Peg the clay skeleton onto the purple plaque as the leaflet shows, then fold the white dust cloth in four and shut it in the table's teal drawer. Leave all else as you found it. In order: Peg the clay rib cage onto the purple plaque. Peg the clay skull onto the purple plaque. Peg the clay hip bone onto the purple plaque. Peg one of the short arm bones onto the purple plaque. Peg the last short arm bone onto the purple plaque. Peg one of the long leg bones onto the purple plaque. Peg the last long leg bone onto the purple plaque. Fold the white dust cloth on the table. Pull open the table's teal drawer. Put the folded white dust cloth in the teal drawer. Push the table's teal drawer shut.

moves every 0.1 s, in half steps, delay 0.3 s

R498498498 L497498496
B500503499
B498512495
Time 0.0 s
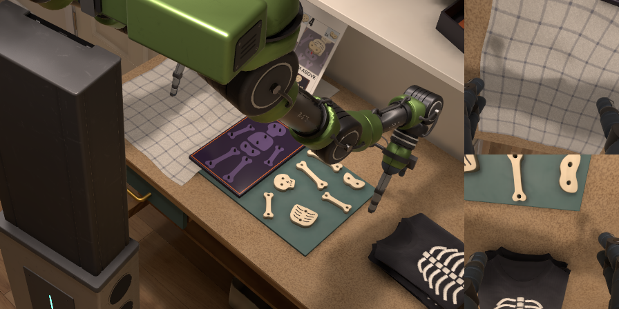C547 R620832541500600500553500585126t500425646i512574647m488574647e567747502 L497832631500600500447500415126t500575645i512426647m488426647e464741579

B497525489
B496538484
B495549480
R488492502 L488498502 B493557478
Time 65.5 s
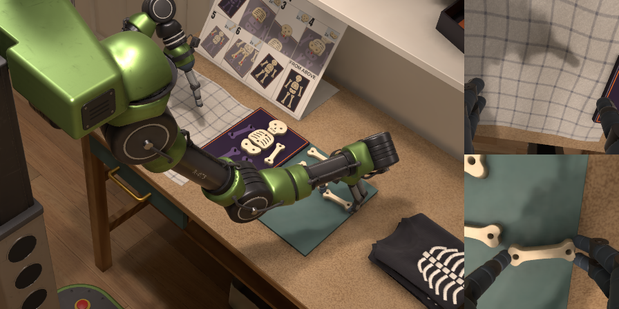C547 R595850547506600503582497443071t500457645i512544647m488544646e529792498 L489832618500600500579500439126t500575645i512426647m488426647e419806571

R463464521515446448500
R464476525507444452500
R466484525502444455500
R466486527498446458500
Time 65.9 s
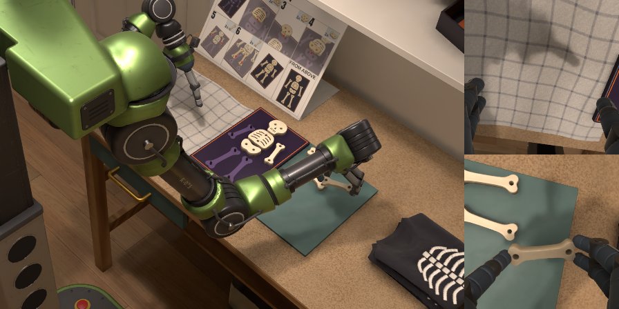C547 R592838550529594519589481459071t500457645i512544647m488544646e518800493 L489832618500600500579500439126t500575645i512426647m488426647e419806571

R468490526495448462500
R468490526491448465500
R468494524488450466500
R468494524486450466500
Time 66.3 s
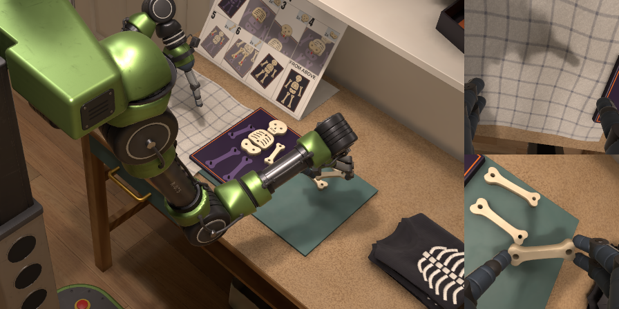C547 R587835554543584532590459486071t500457645i512544647m488544646e508804491 L489832618500600500579500439126t500575645i512426647m488426647e419806571

R468496524482452469500
R468496526480452471500
R468496526479452473500
R468498526479452473500
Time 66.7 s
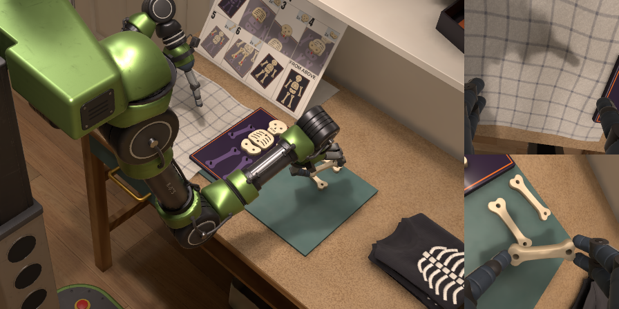C547 R582834559549578540581442514071t500457645i512544647m488544646e503806490 L489832618500600500579500439126t500575645i512426647m488426647e419806571

R468500526477454474500
R468500526475454476500
R470500526474454478500
R470500526474452478500
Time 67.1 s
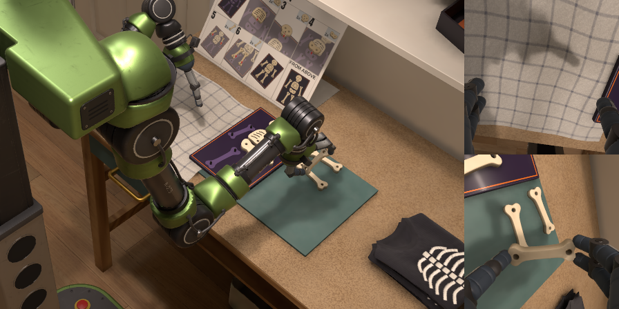C547 R577834563549575545564434540071t500457645i512544647m488544646e499807491 L489832618500600500579500439126t500575645i512426647m488426647e419806571

R470502526472452481500
R471502528472452481500
R471504528470452483500
R471504528470452483500
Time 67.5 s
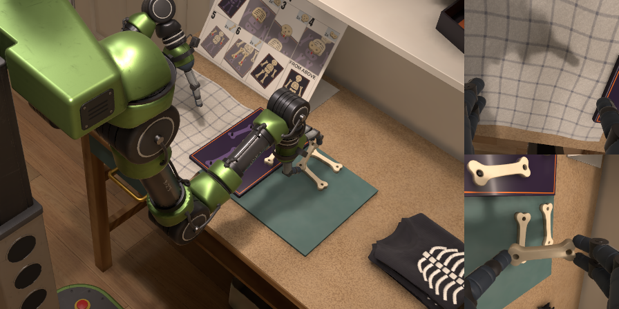C547 R573834568547575547541435564071t500457645i512544647m488544646e497807493 L489832618500600500579500439126t500575645i512426647m488426647e419806571

R470504526468452483500
R470504526471452485500
R470504526471450485500
R470506526471450485500
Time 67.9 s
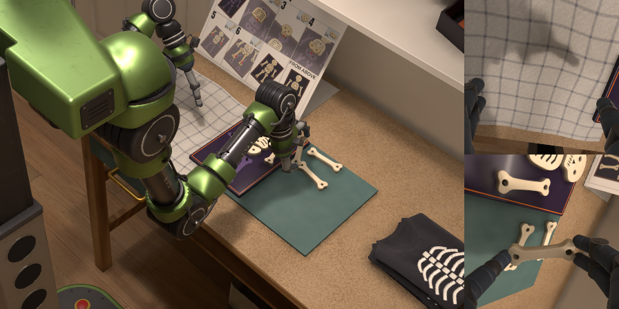C547 R568835572542578546515444581071t500457645i512544647m488544646e496807496 L489832618500600500579500439126t500575645i512426647m488426647e419806571

R471504528471448485500
R471504528473448485500
R471504528473448487500
R470506526473448487500
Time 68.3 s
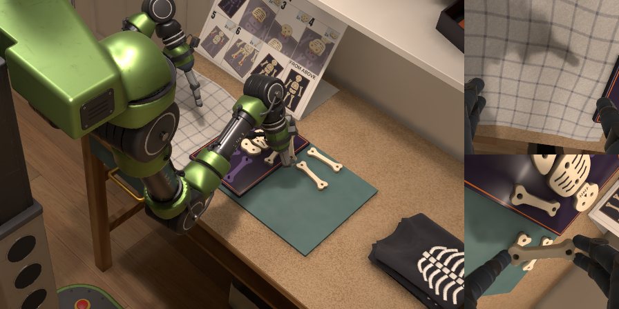C547 R563837576536582544487458590071t500457645i512544647m488544646e495806498 L489832618500600500579500439126t500575645i512426647m488426647e419806571

R470506526475448486500
R470506526475448486500
R470506526475446488500
R470506526474446491500
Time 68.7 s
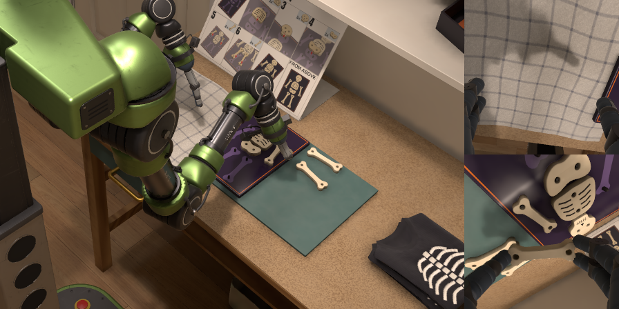C547 R558838581530586540458474587071t500457645i512544647m488544646e493806500 L489832618500600500579500439126t500575645i512426647m488426647e419806571

R473506527474446491500
R473506527474446491500
R473508527474444493500
R471506528476444492500
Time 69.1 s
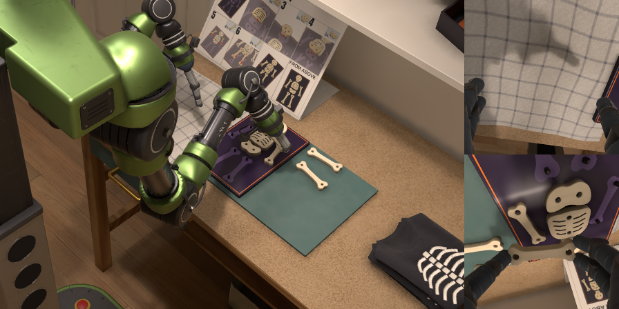C547 R554839585524590536433489573071t500457645i512544647m488544646e492806502 L489832618500600500579500439126t500575645i512426647m488426647e419806571

R471506528477442494500
R471508528477442494500
R471508528477442496500
R471508528479442496500
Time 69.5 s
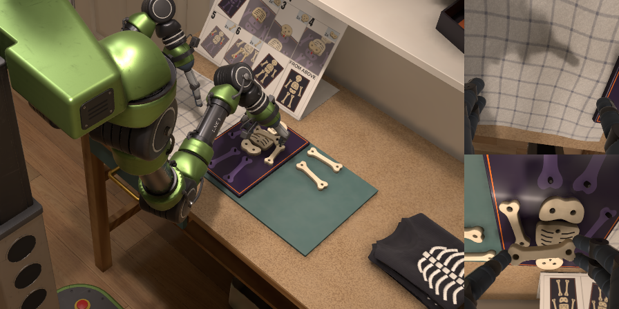C547 R549840590518594529413501550071t500457645i512544647m488544646e491805504 L489832618500600499579500439126t500575645i512426647m488426647e419806571

R470508526479442498500
R472508525479442498500
R473506527480442500500
R473506527482440499500
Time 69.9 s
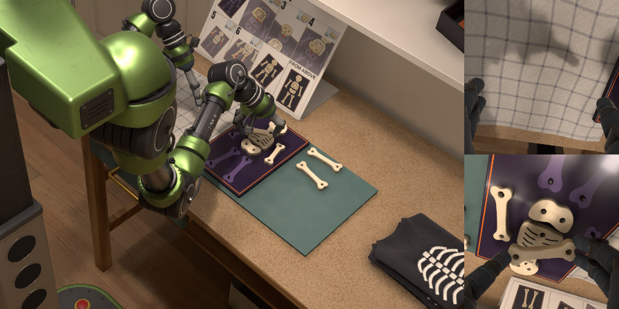C547 R544842594512597522402508519071t500457645i512544647m488544646e490805506 L489832618500600499579500439126t500575645i512426647m488426647e419806571

R471506528482440501500
R471508528482440501500
R471508528482442503500
R474508525485448505500
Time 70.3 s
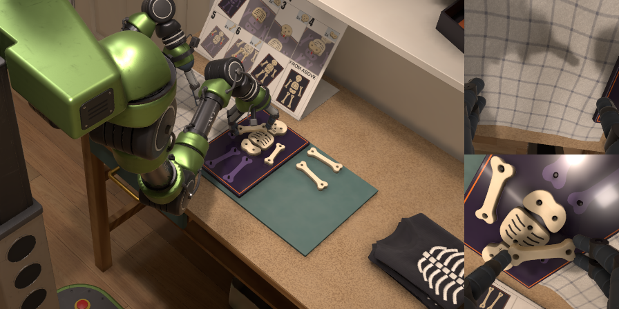C547 R540843599507599514402509485071t500457645i512544647m488544646e490804508 L489832618500600499579500439126t500575645i512426647m488426647e419806571

R479506520485458505500
R486506511487470505500
R493502505
hold
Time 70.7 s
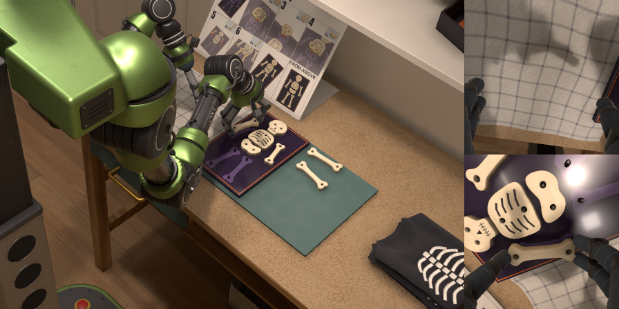C547 R535845603502600505411504455071t500457645i512544647m488544646e490803511 L489832618500600499579500439126t500575645i512426647m488426647e419806571

hold
hold
hold
R500502498500502502500
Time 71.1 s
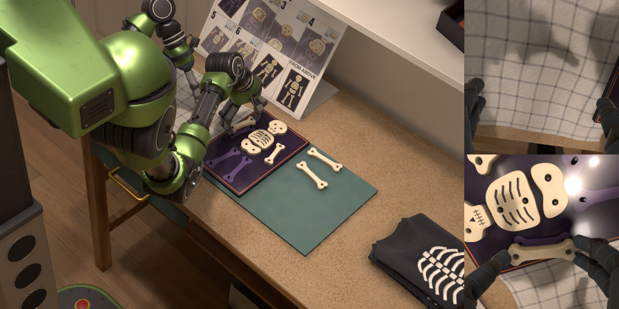C547 R534846604501600500416501446071t500457645i512544647m488544646e491801513 L489832618500600499579500439126t500575645i512426647m488426647e419806571

R500506498
R501510496
R501512496
R499512496
R500512498
R500512498
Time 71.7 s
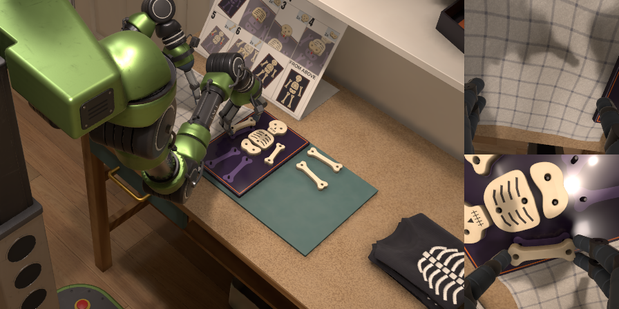C547 R534847604500600500416500446071t500457645i512544647m488544646e491801513 L489832618500600499579500439126t500575645i512426647m488426647e419806571

R500512498
R500510498
R498510498
hold
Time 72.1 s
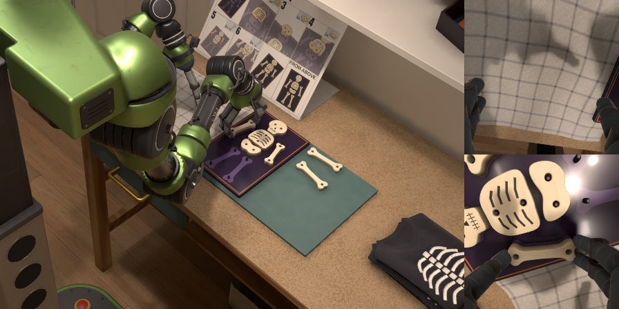C547 R534849604500600500416500446071t500457645i512544647m488544646e491801513 L489832618500600499579500439126t500575645i512426647m488426647e419806571

R498504498
hold
hold
Rt500507500i500494500m500494500
